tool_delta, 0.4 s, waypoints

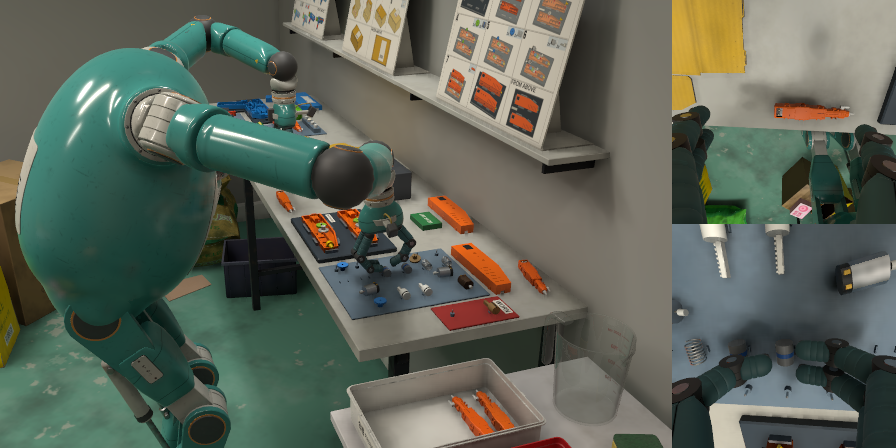R 91 644 1274, 11 99 4, -95 11 -29, 18, tips 0 -18 130, 12 17 130, -12 17 131. L -137 555 1726, -1 100 0, 30 0 -95, 126, tips 0 75 145, 12 -74 147, -12 -74 147. Base. Camera 661, -1 39 92, 100 2 0

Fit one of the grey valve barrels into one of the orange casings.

R500501511500500500497t500502500i500498500m500497500 L500500500
